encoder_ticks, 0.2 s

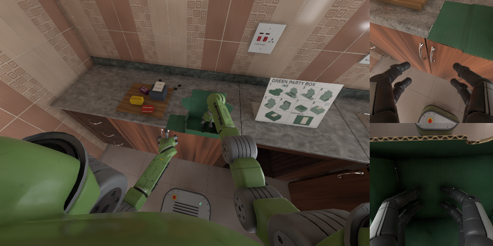R joints -16 21 53 10 31 -101 -44, 592 -50 899, 1 0 -100, -3 100 0, 34, tips 18 -25 147, 18 25 147, -18 25 147, -18 -25 147. L joints -13 -59 75 62 -17 -56 152, 450 212 856, 60 26 -76, 34 -94 -5, 85, tips 19 50 147, 18 -50 147, -18 -50 146, -18 50 147. Torso joints 797. Base. Head 12 56. Camera 98 16 1632, 55 12 -83, 21 -98 0
1866,2289,2654,2159,2404,898,1544,34,18,-25,147,18,25,147,-18,25,147,-18,-25,147,1901,1372,2907,2751,1858,1414,3778,85,19,50,147,18,-50,147,-18,-50,146,-18,50,147,797,0,0,2048,2185,2686

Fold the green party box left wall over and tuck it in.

1867,2291,2638,2161,2397,912,1539,37,18,-25,148,18,28,148,-18,26,147,-18,-25,147,1907,1409,2825,2753,1745,1551,3812,85,19,51,147,18,-50,147,-18,-50,147,-18,51,147,797,0,0,2048,2183,2686
